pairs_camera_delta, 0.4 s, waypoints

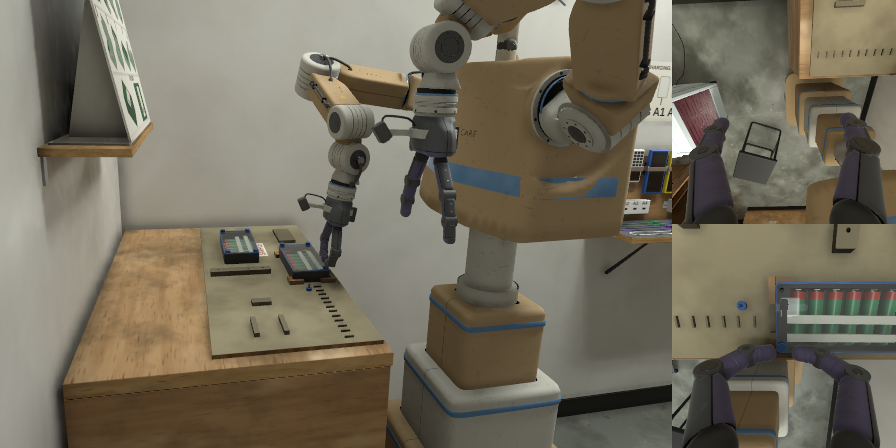R -22 87 1147, -21 96 20, -22 -24 94, 16, tips 0 -16 130, 0 16 131. L 130 -6 772, -4 97 25, -26 -25 93, 126, tips 0 75 146, 0 -74 147. Base. Camera 413, 4 -97 -25

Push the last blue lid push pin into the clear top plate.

R: position x=-9 y=-20 z=+26 rotation rx=-6.6 ry=+26.4 rz=+2.6 grip=+1 thumb thumb_x=+0 thumb_y=+0 thumb_z=+0 index index_x=+0 index_y=+1 index_z=+0 | L: position x=+0 y=+0 z=+0 rotation rx=-0.1 ry=+0.0 rz=+0.1 | base forward=+0 left=-1 turn_left=+0.0
